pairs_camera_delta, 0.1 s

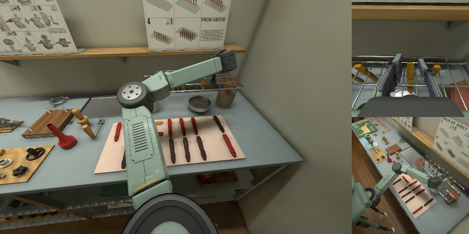R 166 -273 683, -11 -26 96, 99 -8 9, 38. Base. Head -6 43. Camera 476, 0 -73 -68

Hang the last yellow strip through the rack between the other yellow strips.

position x=-1 y=+2 z=-14 rotation rx=-1.0 ry=+0.3 rz=-1.8 | base forward=+0 left=+0 turn_left=+0.0
